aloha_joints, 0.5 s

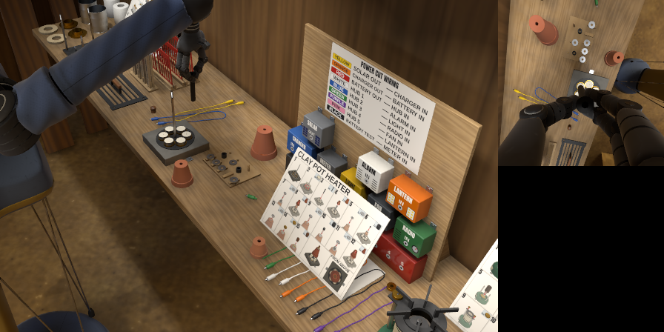R joints 116 9 -114 90 -71 26 -21, 790 76 347, -1 -1 -100, -98 -19 1, 2, tips 0 -12 175, 15 14 178, -15 11 177. Torso joints 875. Base. Camera -129 -1568 1439, 45 63 -63, 82 -57 1
[2.016, 0.154, -1.998, 1.568, -1.231, 0.447, -0.370, 0.01, 0.000, -0.012, 0.175, 0.015, 0.014, 0.178, -0.015, 0.011, 0.177, 0.875, 0.000, 0.000, 0.000]

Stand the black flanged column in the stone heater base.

[2.090, 0.045, -1.978, 1.567, -1.194, 0.537, -0.062, 0.00, 0.000, 0.003, 0.168, 0.015, -0.001, 0.171, -0.015, -0.001, 0.172, 0.873, 0.000, 0.000, 0.000]
